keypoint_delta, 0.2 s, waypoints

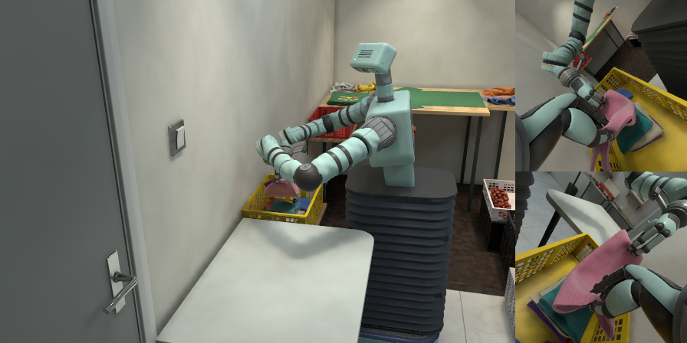R 93 819 1980, -1 100 -3, -29 -3 -96, 4, tips 13 28 105, 22 44 105, 4 46 105. L 58 753 1855, 1 100 4, -28 5 -96, 4, tips 13 -28 105, 17 -45 105, 3 -44 105. Base. Camera 997, -1 36 93, 100 3 0

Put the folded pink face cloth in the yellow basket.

R499529494497499495500499504t502524490i494487494m500494498 L501511504502499503499499495t502476490i500514494m501506497
